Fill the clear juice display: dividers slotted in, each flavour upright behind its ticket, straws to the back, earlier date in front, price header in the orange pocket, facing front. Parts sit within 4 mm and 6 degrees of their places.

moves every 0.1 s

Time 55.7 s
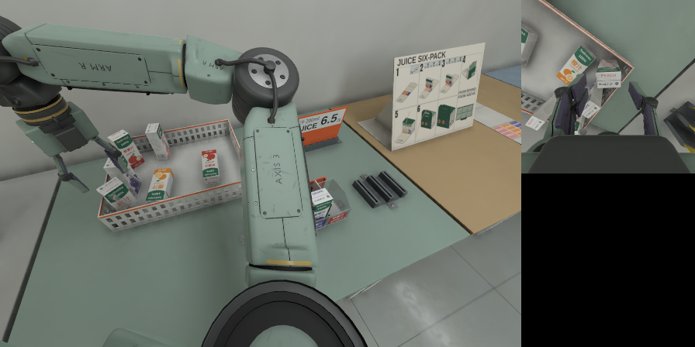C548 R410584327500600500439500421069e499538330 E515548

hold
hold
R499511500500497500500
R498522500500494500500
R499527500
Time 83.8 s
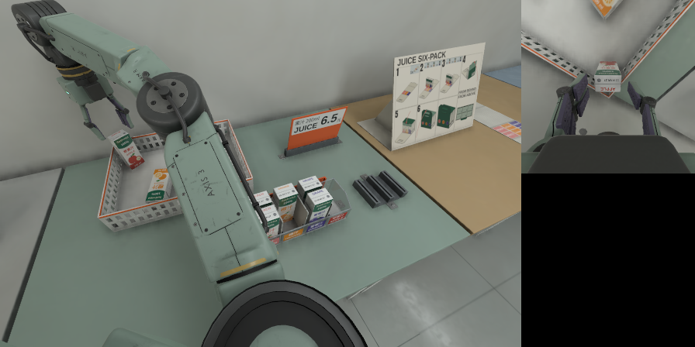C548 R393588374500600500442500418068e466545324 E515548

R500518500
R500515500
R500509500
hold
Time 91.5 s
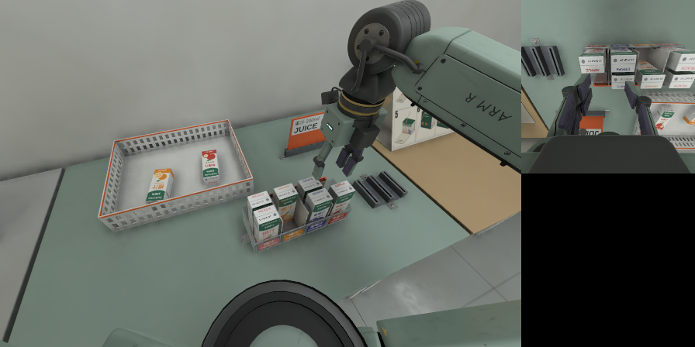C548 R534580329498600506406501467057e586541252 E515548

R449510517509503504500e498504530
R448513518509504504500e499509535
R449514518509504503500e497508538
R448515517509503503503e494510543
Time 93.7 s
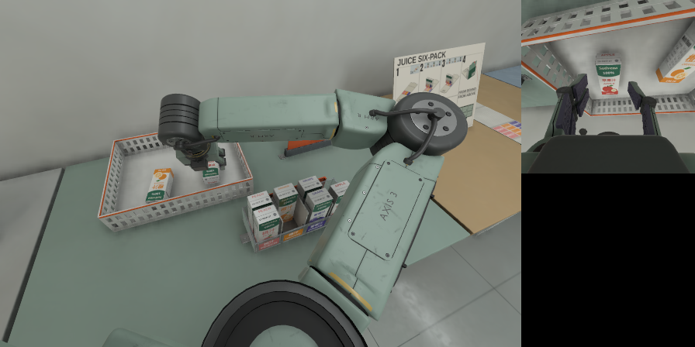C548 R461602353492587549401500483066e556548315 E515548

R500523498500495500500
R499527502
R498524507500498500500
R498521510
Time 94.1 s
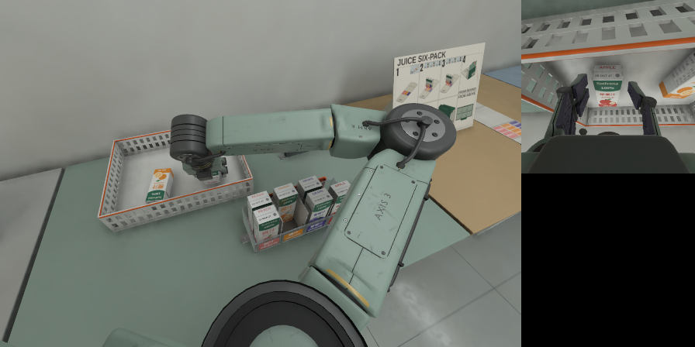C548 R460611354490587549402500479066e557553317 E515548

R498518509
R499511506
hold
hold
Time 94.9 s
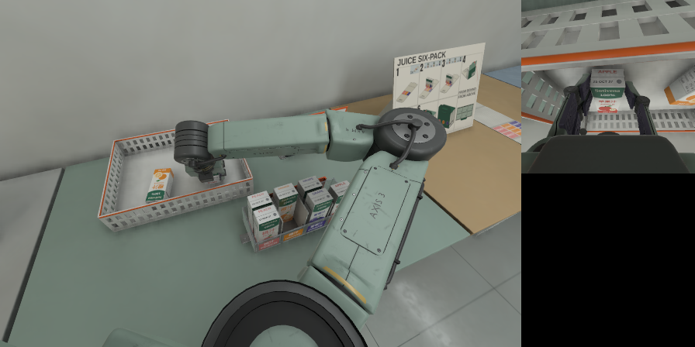C548 R460616357489587548402500479049e556556318 E515548

hold
hold
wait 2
R500487500
R500473500
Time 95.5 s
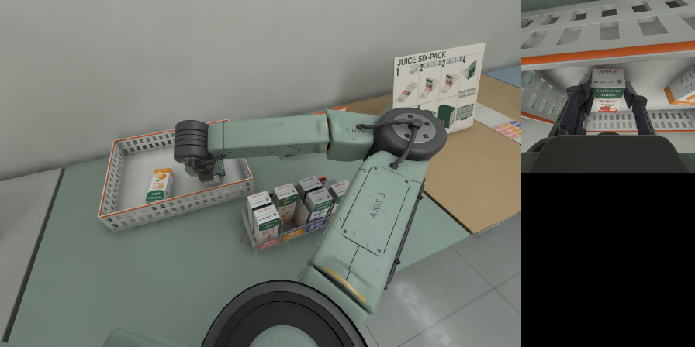C548 R460615357489587548402500479047e556555318 E515548

R500461500
R500458499
R500456500
R500456500
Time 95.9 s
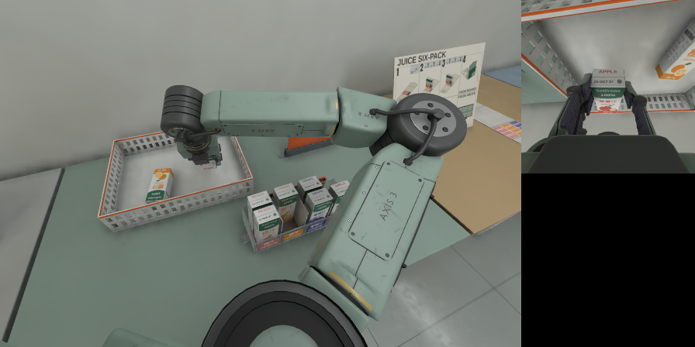C548 R460598357489587548402500479047e556548315 E515548

R505457500498497499500
R511458501494492498500
R523466501488485496500
R533476501482478494500
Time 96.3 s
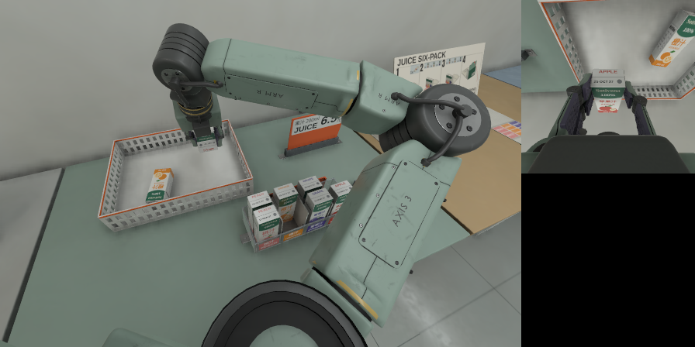C548 R463583357488590542404500471047e558544312 E515548

R540488501479474491500e508515500
R540497501480474488500
R541502501481473485500e495496503
R541502501483473483500e492485500
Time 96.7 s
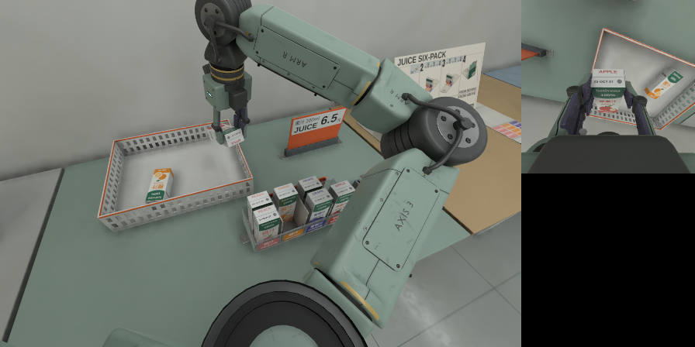C548 R481578357494600507424500435047e560547312 E515548

R542502501485473482500e490477497
R542503501486473481500e489477497
R543502502488473479500e489478497
R542502502490474478500e488473493
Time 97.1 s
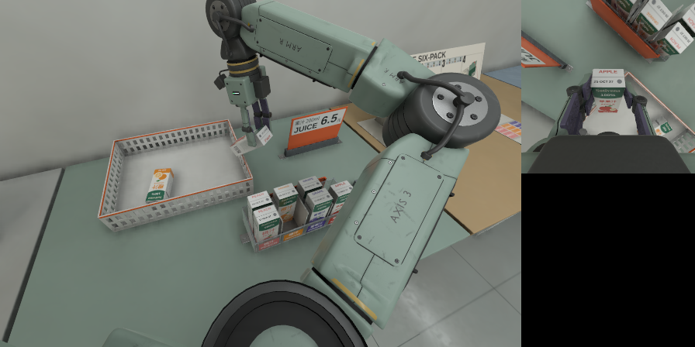C548 R498579358521597489454500411047e556539311 E515548

R543501503492473477500e488467488
R543501503494473476500e491470485
R543501503496473476500e497478485
R542501503498474476500e505488485
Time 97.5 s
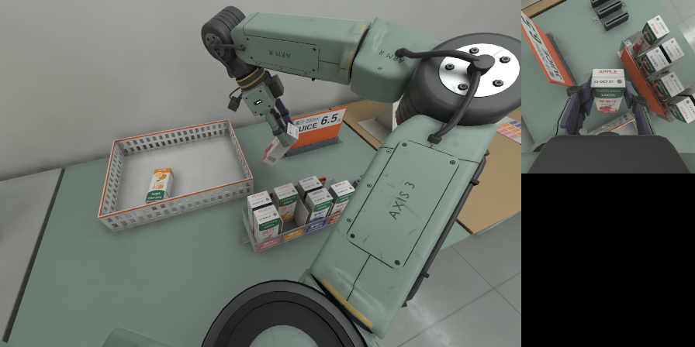C548 R516580359555583495490500400047e553527305 E515548

R542502504501473476500e513495484
R541507504503473476500e520502482
R539519504505474478500e524509483
R534530504506477480500e522510485
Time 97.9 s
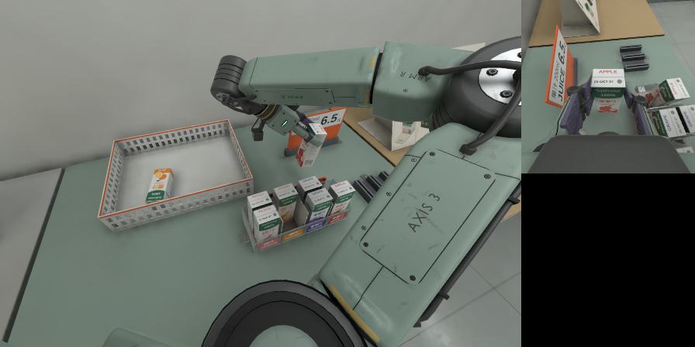C548 R533583360577560522528500404047e560527298 E515548

R522534503504485487500
R510531501502492494500
R502519500
hold
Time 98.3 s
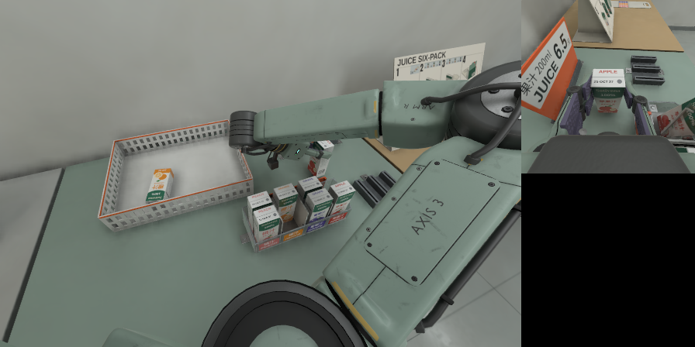C548 R539595361579549536542500409047e563531297 E515548

hold
hold
R500505500
R500509500
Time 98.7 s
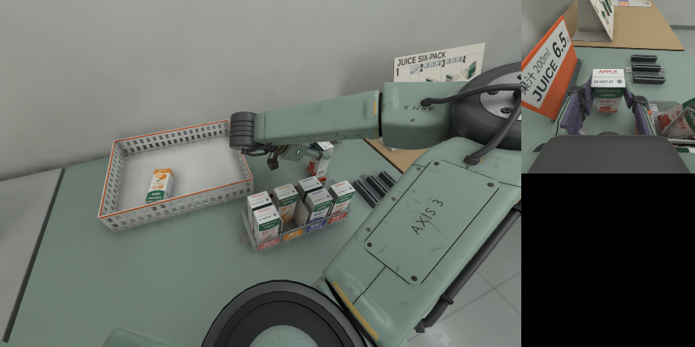C548 R539596361579550536541500409047e564532298 E515548

R500511500
R499508500
R499505500
hold
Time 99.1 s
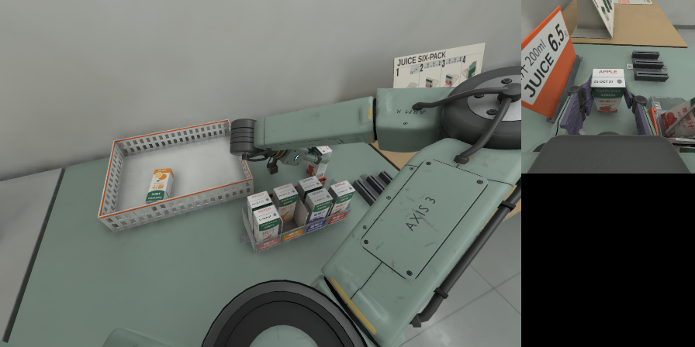C548 R539599361579549536541500409047e563533300 E515548

R500501500499500501500
hold
hold
R500501500500500500513
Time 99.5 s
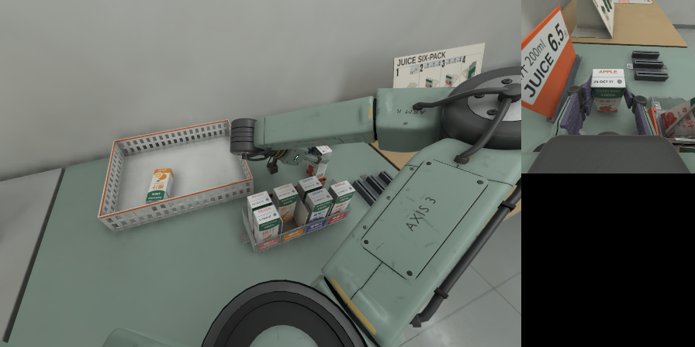C548 R539599361579550536541500409047e563533299 E515548

hold
hold
hold
R501500500499500502500
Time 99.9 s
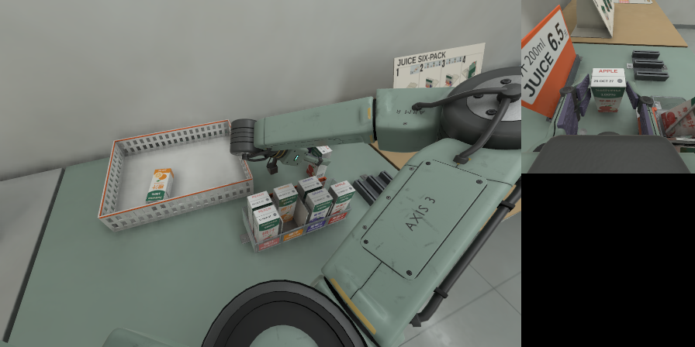C548 R539600361579550536541500409060e563533300 E515548

R502499501495500510500
R502497501491500520500
R503495501489500526500e528512470
R503496501488500527504e527519474
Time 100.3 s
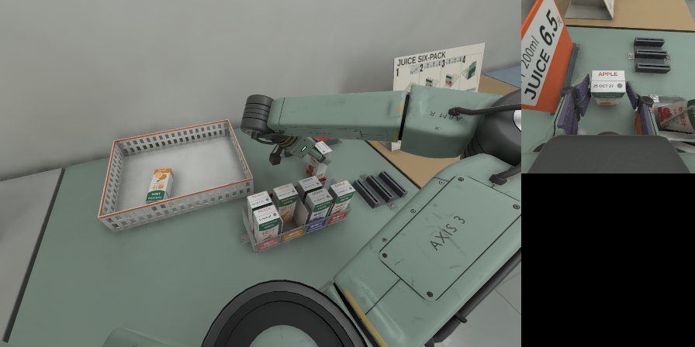C548 R539599362565570529541500409060e571535291 E515548

R503496502487500528500
R502496502487499528504
R502495501487499528500
R502495501488500528500
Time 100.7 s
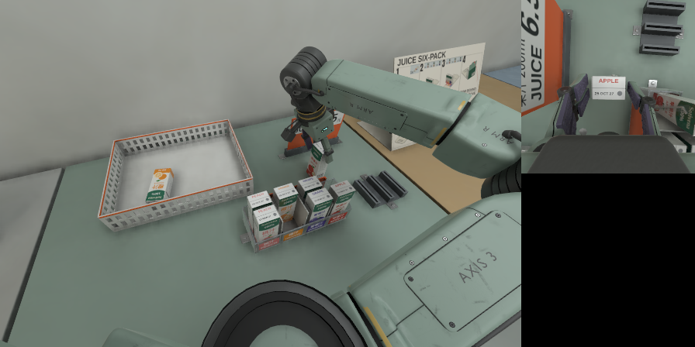C548 R540597362531594514542499409065e579544284 E515548

R502495501488501526500
R502496501490500523500
R501497501494500513500
R501499500
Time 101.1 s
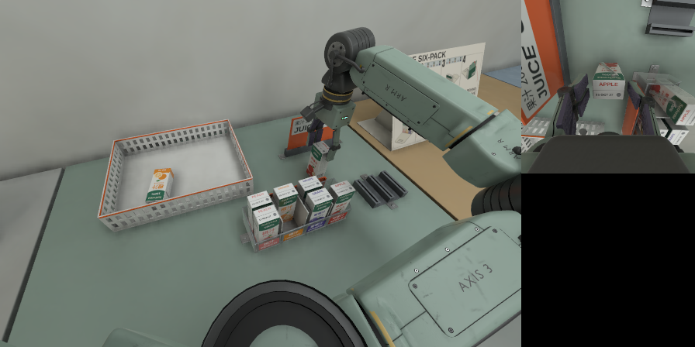C548 R541595362500600500542500409065e582553284 E515548

R499500499500500500500
hold
hold
hold
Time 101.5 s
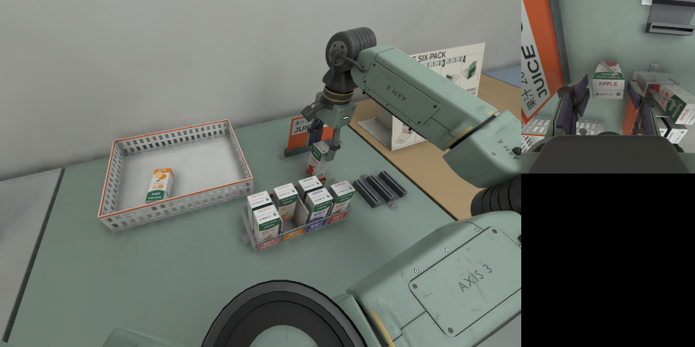C548 R541595362500600500542500409065e582553284 E515548

R502500501
R503500501500501500479
R503500501
hold
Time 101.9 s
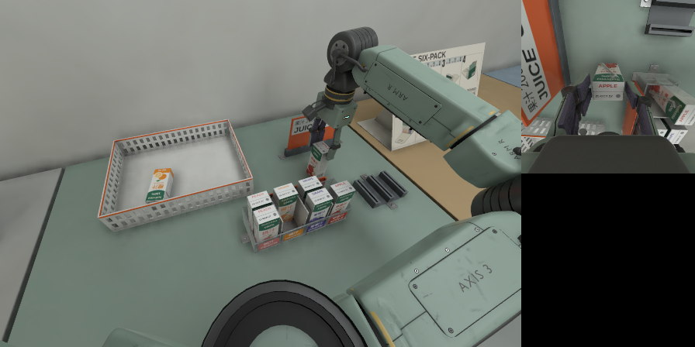C548 R542595363500600500541500409054e582553284 E515548

hold
hold
hold
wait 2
R500486498500497500500
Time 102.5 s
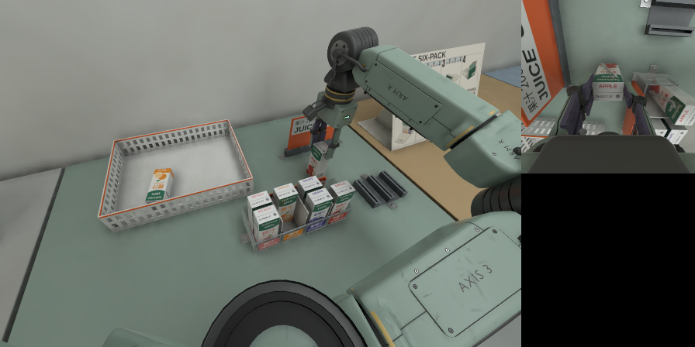C548 R542594363500600500542500409047e582553284 E515548

R500471495500493500500
R500459489500483500500e495477493
R500457483500472500500e496473487
R500463479500466500500e499482486
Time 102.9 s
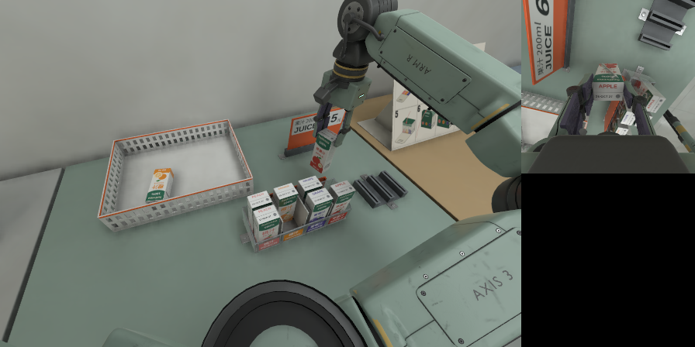C548 R542579357500600500566501425047e581545281 E515548

R499471478500465500500
R500478478499464500500e502494487
R500482478499465500500e501490484
R500483478500465500500e503495486
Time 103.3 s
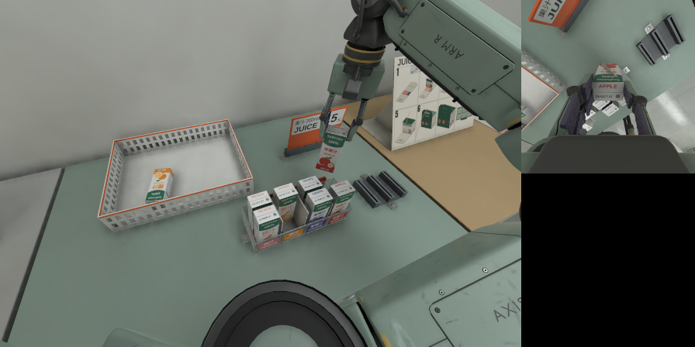C548 R542570349500600500592500461047e582541275 E515548

R500484478500464500500e503496485
R500484478500464500500e502494484
R499485478500465500500e502498488
R499485480500468500500e504505494
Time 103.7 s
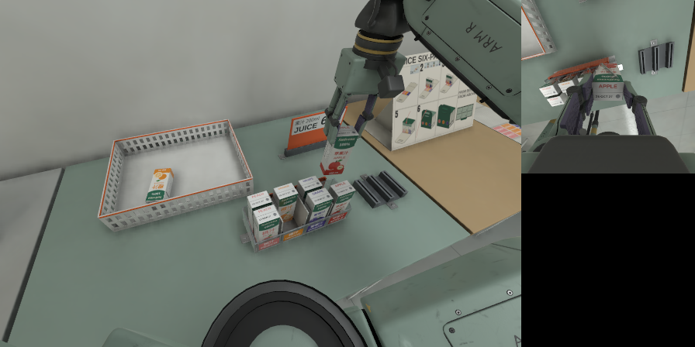C548 R542563339500600501599500517047e583540269 E515548

R500488483499472500500e503505497
R501493490499483500500
hold
hold
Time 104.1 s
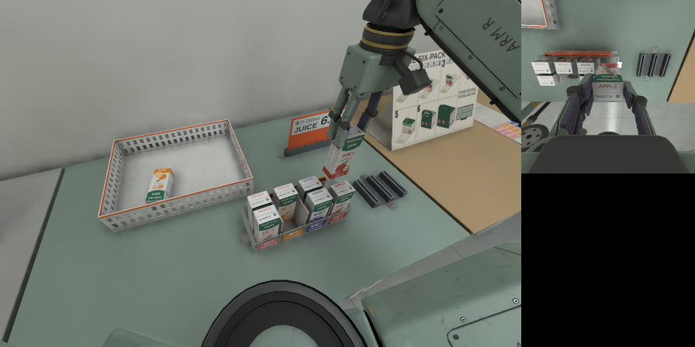C548 R542561335500600500593500536047e584542268 E515548

hold
R500508500
R500519499
R500532499e507513492
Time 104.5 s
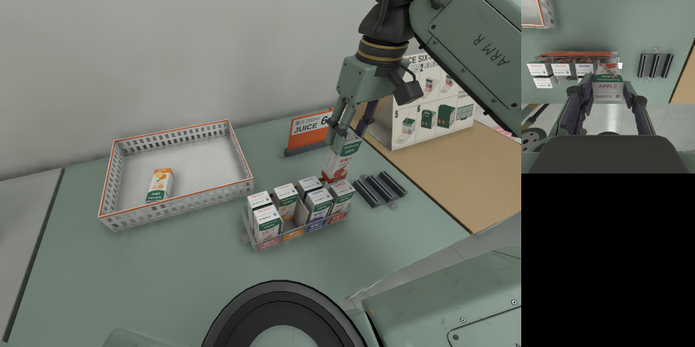C548 R542566335500600500593500536047e585544267 E515548

R500539500e505505485
R500544499e505506485
R500542499
R501539500
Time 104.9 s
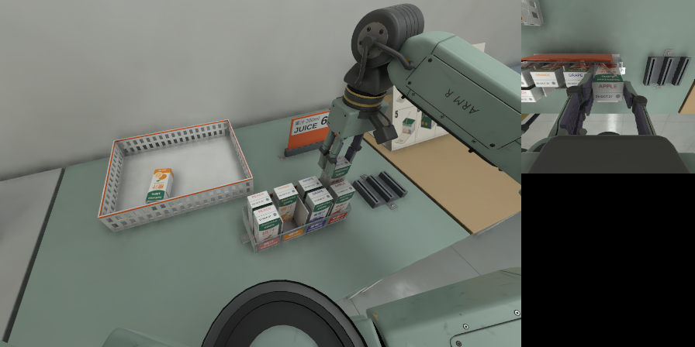C548 R542582335500600500593500536047e588549262 E515548

R500534500
R500524500
R500516499
R500507500
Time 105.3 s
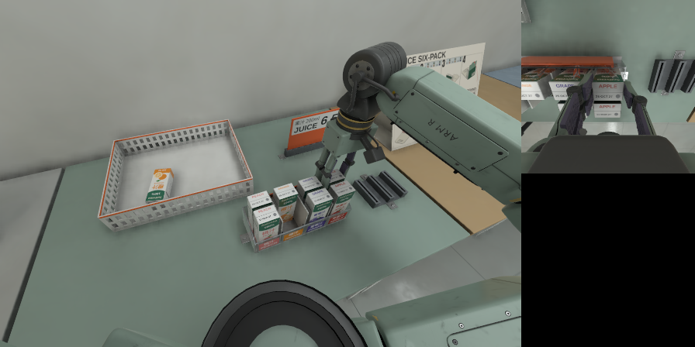C548 R542594335500600500593500536047e590555262 E515548

hold
hold
R500500500500500500510
R500500500500500500505
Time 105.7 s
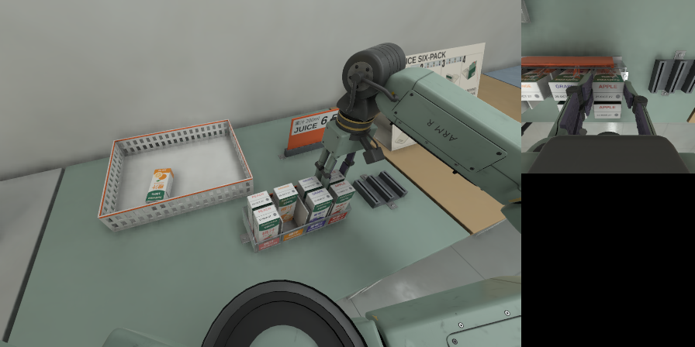C548 R542594335500600500593500536048e590555262 E515548

hold
hold
R500493500
R499480500
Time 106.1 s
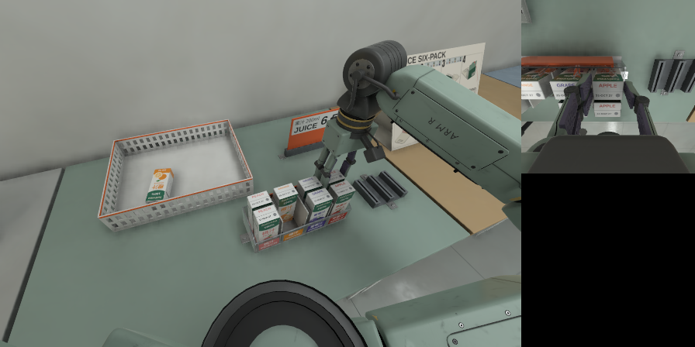C548 R542592335500600500593500536052e589555262 E515548

R492468500501501500500
R480461499502501501500e492476506
R466470499504502502503e491477508
R452486499506503502500
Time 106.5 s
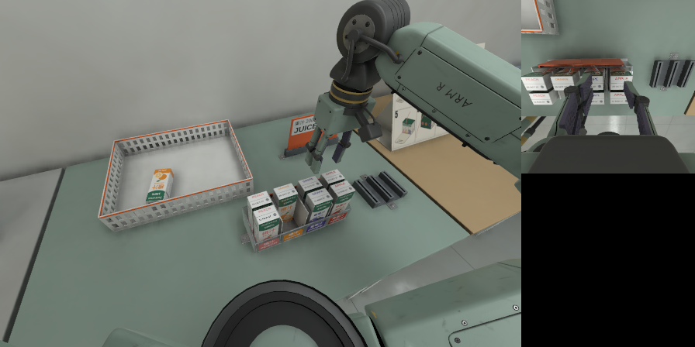C548 R532579335498600504594500534053e587546264 E515548

R446502499507504502504
R444509499507504502500
R445511499507504503500
R443512498507504503500e489495528
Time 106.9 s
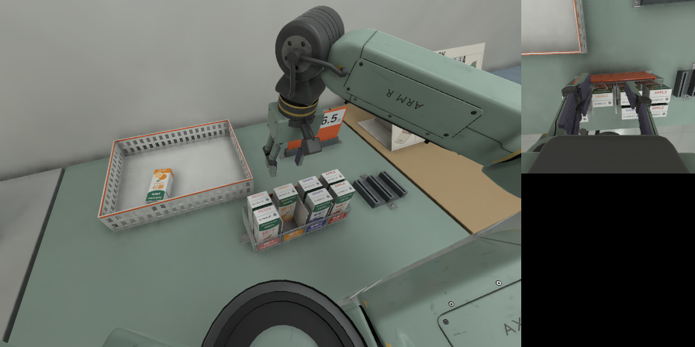C548 R509582334497599514596499528056e583542272 E515548

R443512498507504503503e487499535
R444512499507504503500e483503543
R445512499507504503500e479505547
R444512499507504503500e473508552
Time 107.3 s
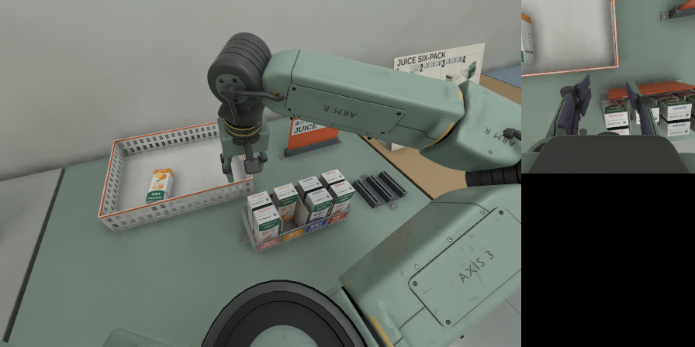C548 R489586334495597523597500523059e576541289 E515548

R444512499507504502500e467502550
R444512499507503502500e460502551
R444511498508503502504e454505551
R444511498508504502500e448504548
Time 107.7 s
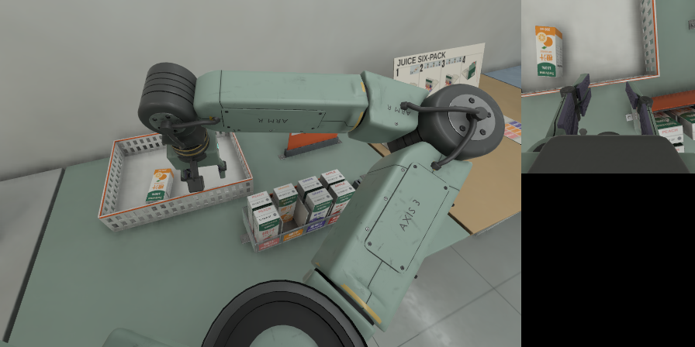C548 R463592333494594534599500517061e559542310 E515548

R445511499507504502505e443506544
R444511499507504501500e439503539
R445512499507504501500e437497530
R446512499508504501500e437490520
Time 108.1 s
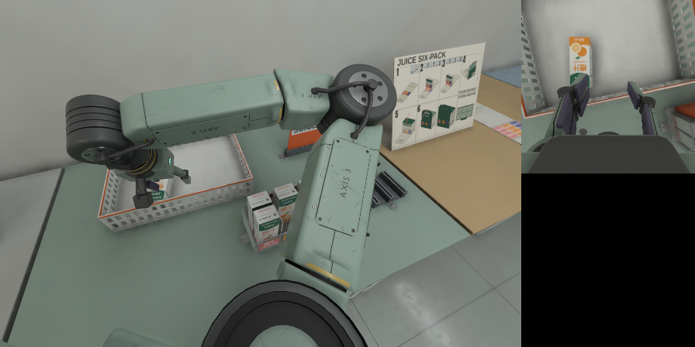C548 R440596333496590544599499511064e534543326 E515548

R451513499507503501500e442492514
R462514499505502501500e454509514
R477511500503501501500e472519513
R491506500e489514507
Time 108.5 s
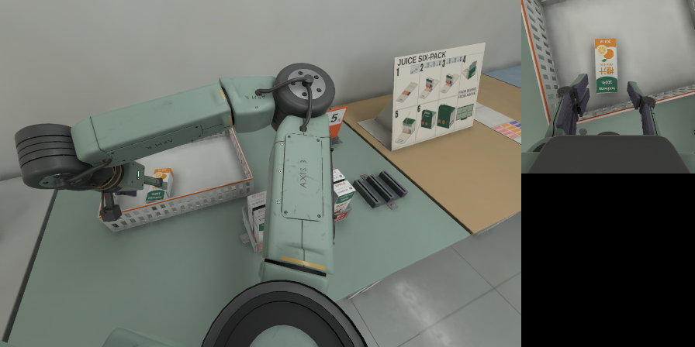C548 R426601332497587549600500508064e514544332 E515548

R498502501
hold
hold
hold
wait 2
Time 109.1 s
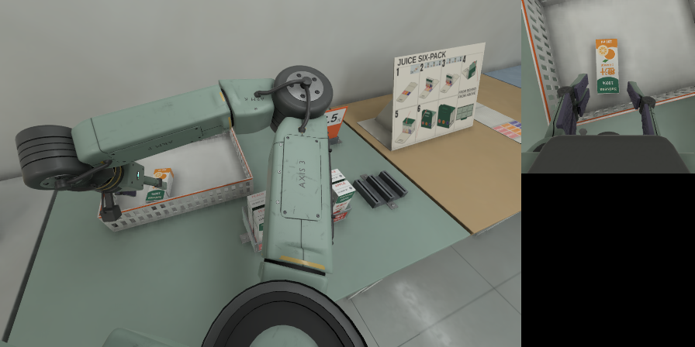C548 R426601332496587550600500508064e514545332 E515548

R500511497500498500500
R500523496500497500500
R500527501500497500500
R500525507
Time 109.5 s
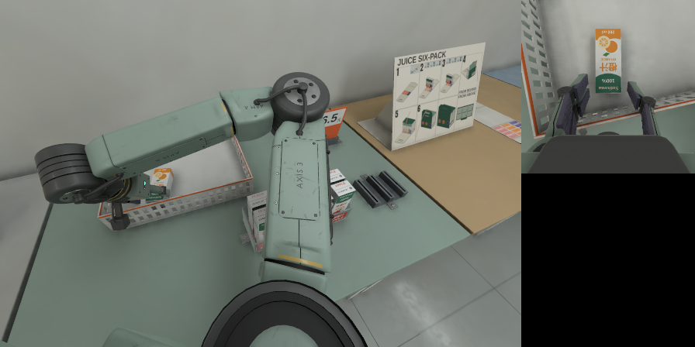C548 R426610332495587550599500511064e514548333 E515548

R499521510
R499517509
R499511506
hold
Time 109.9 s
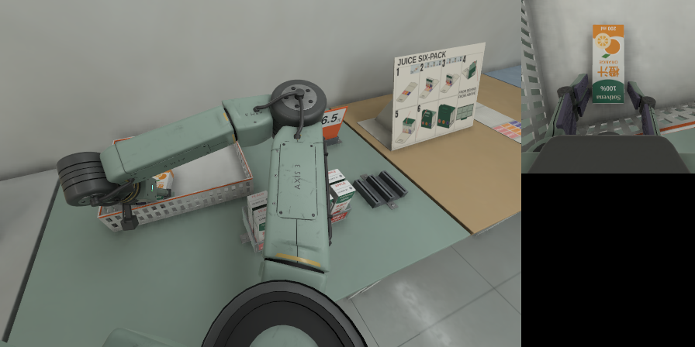C548 R426616335495587549599500511064e514552334 E515548

hold
R500499499500500500479
hold
R500500500
hold
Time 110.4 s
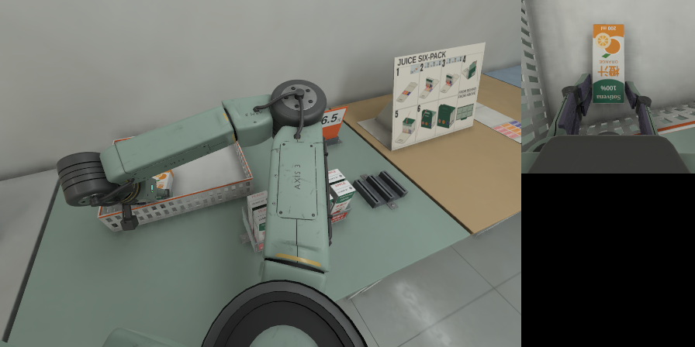C548 R426616335495587549599500511052e514552334 E515548

hold
hold
hold
hold
R500486500
